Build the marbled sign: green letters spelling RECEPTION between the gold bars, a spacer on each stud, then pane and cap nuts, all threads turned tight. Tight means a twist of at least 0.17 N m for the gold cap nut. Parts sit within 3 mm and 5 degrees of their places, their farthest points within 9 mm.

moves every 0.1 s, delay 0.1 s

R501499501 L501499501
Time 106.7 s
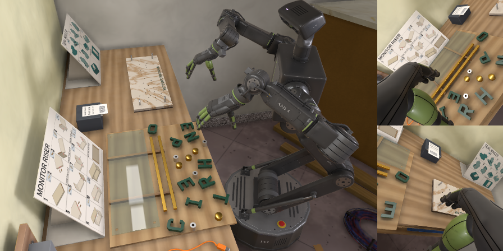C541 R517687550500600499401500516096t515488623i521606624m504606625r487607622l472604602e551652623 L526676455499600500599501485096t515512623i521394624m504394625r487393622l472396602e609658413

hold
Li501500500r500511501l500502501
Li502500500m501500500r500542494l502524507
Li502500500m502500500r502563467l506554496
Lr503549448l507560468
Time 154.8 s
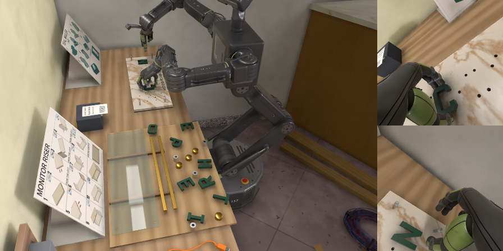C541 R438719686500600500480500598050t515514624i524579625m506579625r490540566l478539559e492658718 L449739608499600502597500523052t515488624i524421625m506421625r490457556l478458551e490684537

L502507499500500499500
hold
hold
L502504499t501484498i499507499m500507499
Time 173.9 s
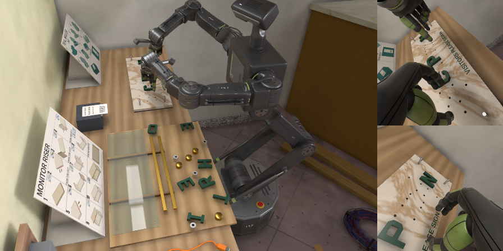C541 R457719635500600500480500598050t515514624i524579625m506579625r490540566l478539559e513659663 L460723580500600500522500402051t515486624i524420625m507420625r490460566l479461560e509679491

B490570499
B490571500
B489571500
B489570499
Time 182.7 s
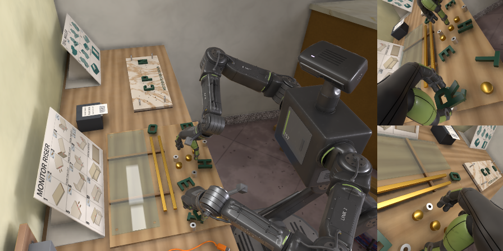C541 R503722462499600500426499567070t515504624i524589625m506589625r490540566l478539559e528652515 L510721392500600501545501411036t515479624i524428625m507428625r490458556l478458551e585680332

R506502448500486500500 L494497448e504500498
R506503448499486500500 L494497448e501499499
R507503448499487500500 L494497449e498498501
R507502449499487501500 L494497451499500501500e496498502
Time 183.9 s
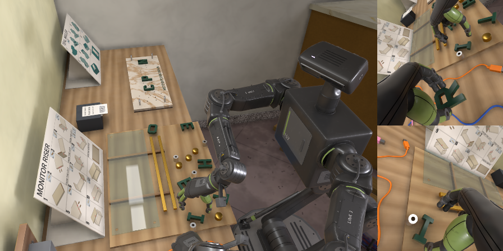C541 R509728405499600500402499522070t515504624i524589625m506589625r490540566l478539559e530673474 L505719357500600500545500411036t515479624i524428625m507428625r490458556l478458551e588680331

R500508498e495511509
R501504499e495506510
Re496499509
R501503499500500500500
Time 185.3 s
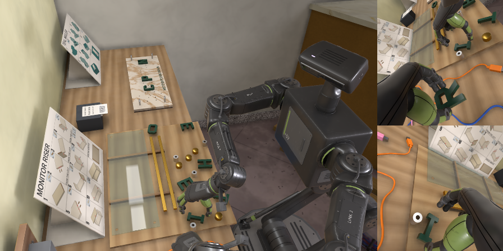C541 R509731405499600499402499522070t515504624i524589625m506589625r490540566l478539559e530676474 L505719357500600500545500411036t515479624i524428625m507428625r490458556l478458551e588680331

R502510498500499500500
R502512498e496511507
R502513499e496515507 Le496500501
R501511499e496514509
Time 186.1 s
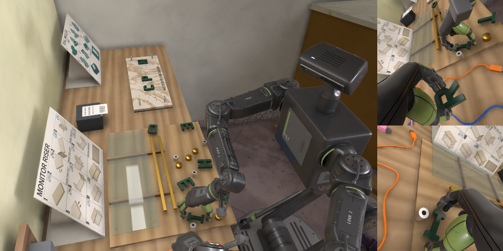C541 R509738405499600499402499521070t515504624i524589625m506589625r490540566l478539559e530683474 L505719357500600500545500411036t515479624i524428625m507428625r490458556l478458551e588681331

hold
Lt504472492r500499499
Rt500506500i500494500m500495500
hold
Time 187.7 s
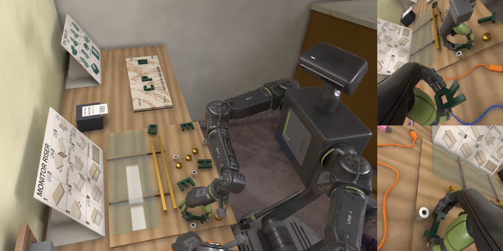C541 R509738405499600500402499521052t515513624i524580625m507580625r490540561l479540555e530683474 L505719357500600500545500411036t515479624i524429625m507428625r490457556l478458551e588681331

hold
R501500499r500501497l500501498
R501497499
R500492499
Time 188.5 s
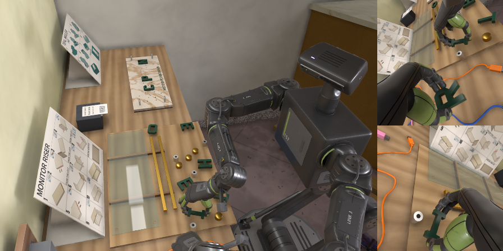C541 R509728405499600500402499521052t515513625i524579625m507580625r490542556l478541552e530678474 L505719357500600500545500411036t515479624i524429625m507428625r490457556l478458551e588681331

R501482499
R500489499
R500495498 Lt504471491
hold
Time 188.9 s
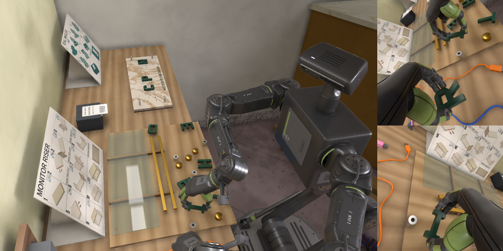C541 R509722405499600500402499521052t515513625i524579625m507580625r490543556l478542551e530675474 L505719357500600500545500411035t515479624i524429625m507428625r490457556l478458551e588681331

hold
R501501499
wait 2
Rt503531494m499486497
R501501499
hold
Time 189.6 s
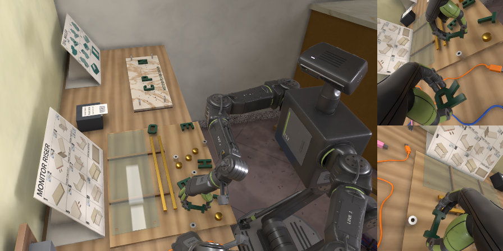C541 R509723405499600500402499521052t515512625i524579625m506580625r490543556l478542551e530675474 L505719357500600500545500411035t516479624i524429625m507428625r490457556l478458551e588681331

hold
B500498500
B501493500
B502485500
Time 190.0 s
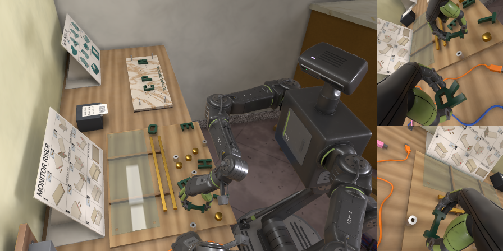C541 R509723406499600500402499521052t515512625i524579625m506580625r490543556l478542551e530675475 L505719357500600500545500411035t516479624i524429625m507428625r490457556l478458551e587681332

B504477501
Lt502472492 B505470501
B507463501
B507457501
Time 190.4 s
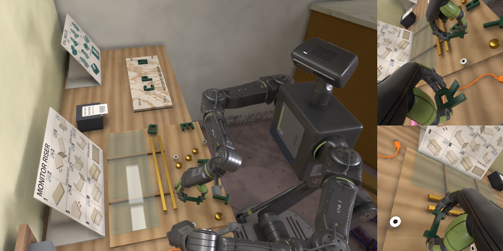C541 R504723418500600500402500521052t515512625i524579625m506580625r490543556l478542551e525675488 L499719369500600500545500411036t515479624i524429625m507428625r490457556l478458551e582680344

B508451501
B509446501
B511442501
B512438500
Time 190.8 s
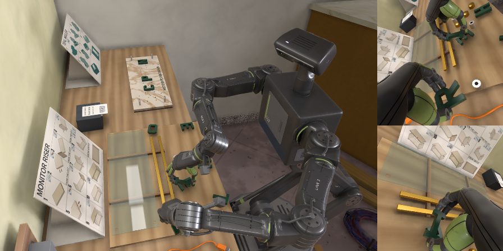C541 R495723439500600500402499520052t515512625i524579625m506580625r490543556l478542551e516675510 L491720390500600500546500411036t515479624i524429625m507428625r490457556l478458551e575680365

B512435500
R499500502 B512433500
B513431501
B513430501
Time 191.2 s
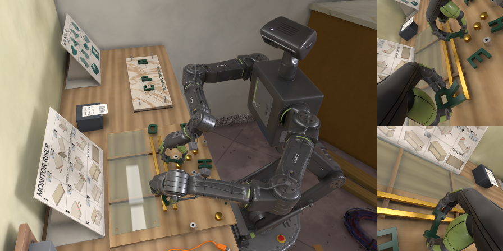C541 R485723466499600500402499520052t515512625i524579625m506580625r490543556l478542551e504675539 L481719418499600500546500411036t515479624i524429625m507428625r490457556l478458551e563680393

B513430501
B513432501
B512434501
B511438501
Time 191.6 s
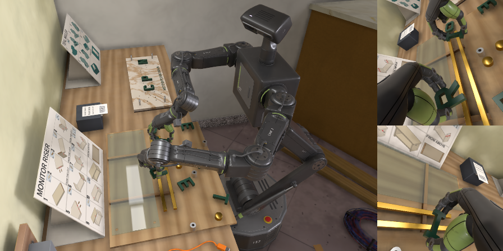C541 R473723494499600500402499520052t515512625i524579625m506580625r490543556l478542551e492675567 L469720446500600500546500411036t515479624i524429625m507428625r490457556l478458551e552680422

B510441501
B510445501
B509450501
B508456500
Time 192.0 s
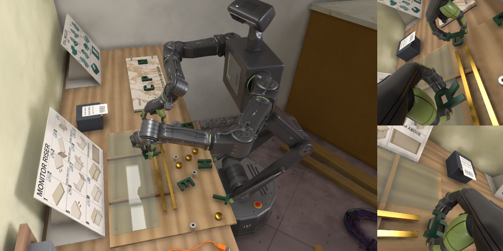C541 R464723517499600500402499519052t515512625i524579625m506580625r490543556l478542551e483675589 L460720469500600500546500411036t515479624i524429625m507428625r490457556l478458551e543680444

L501499500 B506463500
B505470501
B504477501
B503484500
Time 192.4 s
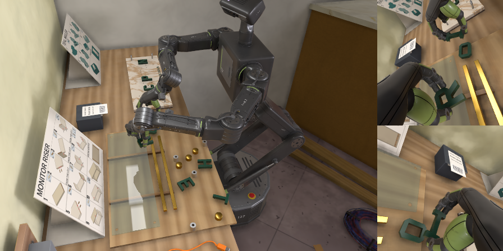C541 R459723530499600500402499519052t515512625i524579625m506580625r490543556l478542551e478675602 L455720482500600500547500412036t515479624i524429625m507428625r490457556l478458551e538680458

B502491500
hold
hold
hold
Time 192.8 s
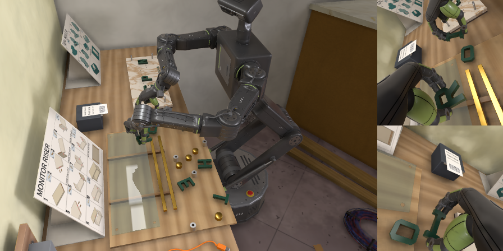C541 R458723532499600500402499519052t515512625i524579625m506580625r490543556l478542551e477675604 L454720483500600500547500412036t515479624i524429625m507428625r490457556l478458551e536680460

hold
hold
R499499509500499500500t504531493 L500499509
R498499517 L500499518500501500500
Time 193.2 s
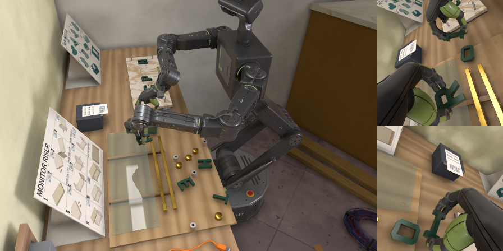C541 R457723533499600500402499519052t516512625i524579625m506580625r490543556l478542551e476675606 L454720485500600500547500412036t515479624i524429625m507428625r490457556l478458551e536680460

R496499530500497500500 L500499532500502500500
R494499542500496500500 L500499544500503500500
R493499550499496500500e487498549 L500500552500504500500
R493499552500495500500 L499500554500504500500e484499508
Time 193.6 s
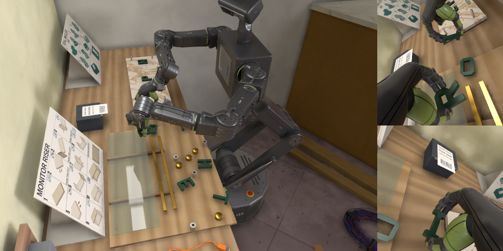C541 R455723549499600500401499514052t517513625i524580625m506580625r490543556l478542551e471675623 L454720502500600500543500410036t515479624i524429625m507428625r490457556l478458551e533681462

R493499553500495500500t501530493 L499500554500504500500e482496511
R492499552500495499500 L499500554500504500500e479497513
R492500552501495499500 L500501553500504500500e478499515
R492500552500495500500 L499500553500504500500e477499517
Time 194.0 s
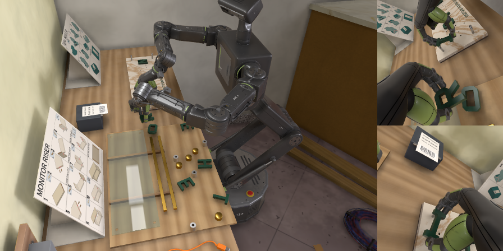C541 R451723572500600500400500506052t517513624i524580625m506580625r490543556l478542551e470675648 L453721526500600500537500407036t515479624i524429625m507428625r490457556l478458551e525680467

R492500552500495500500 L499500554500503500500e475500520
R492499552500495500500 L499500555500503500500e474498523
R492499552500496500500 L499500553500504500500e476497524
R493500552501496500500 L499500553501504500500e475498527
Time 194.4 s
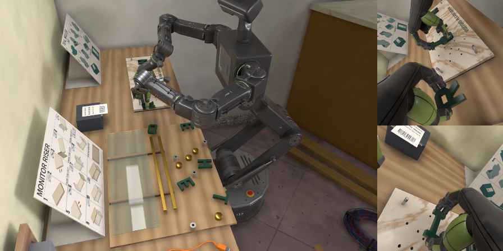C541 R447724595499600499400499499052t517513624i524580625m506580625r490543556l478542551e478676673 L452721549501600500532499405036t515479624i524429625m507428625r490457556l478458551e514678477

R493499552501495500500 L499500553501504500500e475499530
R492498551500495500500t500530494 L499499553500504501500e475497534
R492501551500495500500 L499501550500504500500e477498535
R492499551500495500500 L499500546500503500500
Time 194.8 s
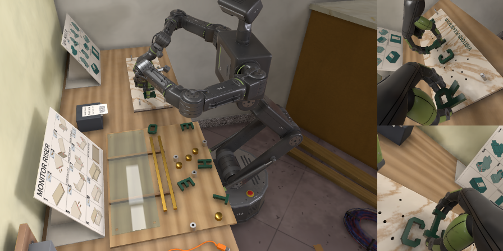C541 R444724618500600500400500491052t515513624i524580625m506580625r490543556l478542551e493678694 L452722573501600500526499403036t515479624i524429625m507428625r490457556l478458551e503678491

R492498551500496500500 L500498534501502501500
R493500550500496500500 L501501520
R493499549500495500500 L501499508
R492500549500495500500 L501499501500500500500
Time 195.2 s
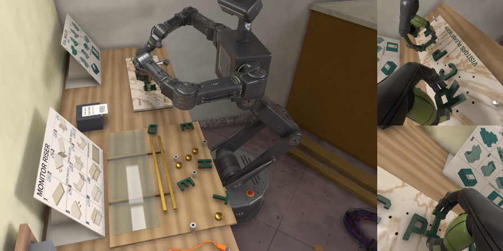C541 R440724641500600499401500484052t515513624i524579625m506580625r490543556l478542551e510679707 L451722584501600500524500403036t515479624i524429625m507428625r490457556l478458551e499677499

R493503542500496501500
R495508533501497501500
R498514520501498500500
R500517508
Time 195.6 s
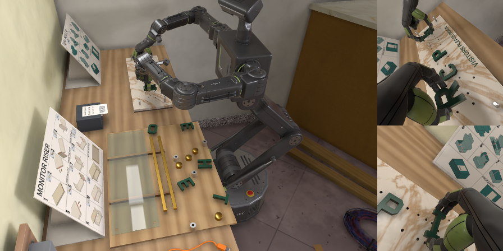C541 R438728656500600500402500479052t515513624i524579625m506580625r490543556l478542551e520680712 L451722584501600500524500403036t515479624i524429625m507428625r490457556l478458551e499677499

R501515501
R501509499
R501504499
hold
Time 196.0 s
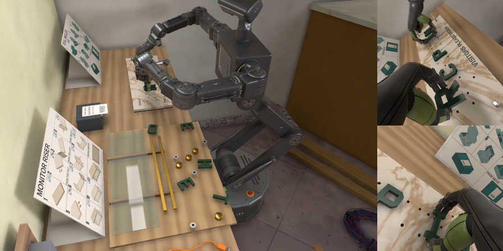C541 R438734656500600500402500479052t515513624i524579625m506580625r490543556l478542551e520681712 L451722584501600500524500403036t515479624i524429625m507428625r490457556l478458551e499677499

hold
Rt503530494
hold
hold
R501497499 L501498499
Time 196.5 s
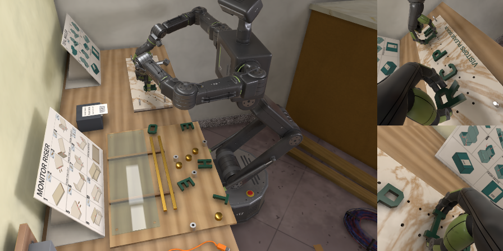C541 R438734656500600500402500479052t515513624i524579625m506580625r490543556l478542551e520681712 L451722584501600500524500403036t515479624i524429625m507428625r490457556l478458551e499677499

R501496499 L501496499
hold
R502498499
hold
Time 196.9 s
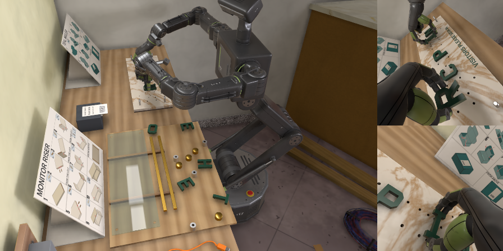C541 R438733656500600500402500479052t515513624i524579625m506580625r490543556l478542551e520681712 L451721584501600500524500403036t515479624i524429625m507428625r490457556l478458551e499677499

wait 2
R501500499
R502502498500500499500
R503504497499500499500
R502504498
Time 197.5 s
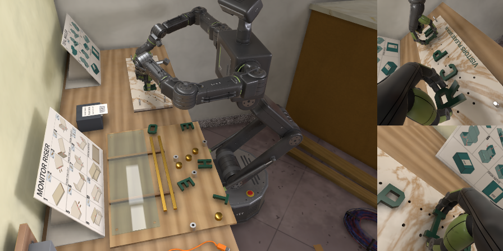C541 R438734655501600499402501479052t515513624i524579625m506580625r490543556l478542551e520681712 L451721583501600500524500403036t515479624i524429625m507428625r490457556l478458551e499677499

R502503498500501500500
R502503499
R501503499
R501504499
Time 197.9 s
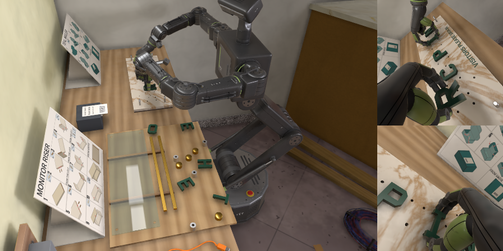C541 R439736655501600499402501480052t515513624i524579625m506580625r490543556l478542551e520681712 L451721584501600500524500403036t515479624i524429625m507428625r490457556l478458551e499677499

R501505499
R501507499
R501508500500500499500
R501508500
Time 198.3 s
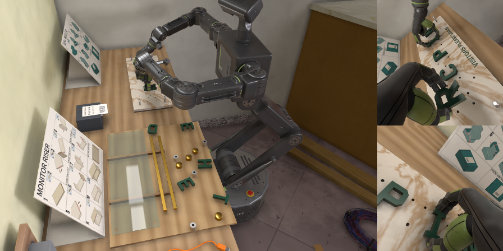C541 R438738655501600499402500480052t515512624i524579625m506579625r490543556l478542551e519682712 L451721583501600500524500403036t515479624i524429625m507428625r490457556l478458551e499677499

R502507500
hold
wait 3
R502503500t502521497i499490499m500492499
R502500500t500505500i500498500m500498500
